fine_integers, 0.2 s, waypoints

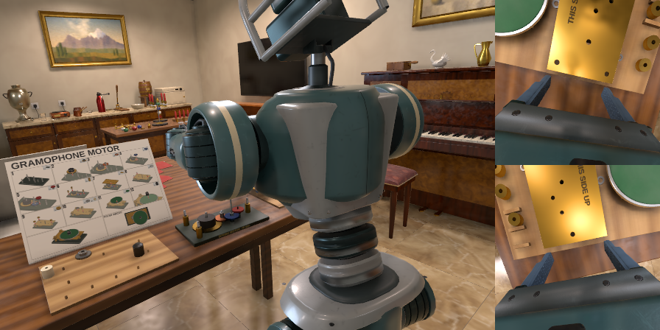R 591 -376 855, -4 35 -94, 99 12 0, 96. L 558 -97 850, 5 -34 -94, -99 -12 -1, 96. Base. Camera -481 416 1272, 86 -42 -28, -46 -89 -6
59051,-37634,85495,-18933,-21322,-3437,9600,55834,-9678,84999,21615,-19227,3844,9610,0,0,0

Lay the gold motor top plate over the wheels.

58709,-37496,83837,-19070,-21314,-3394,9600,55551,-9925,83603,21595,-19244,3842,9610,-15,7,0
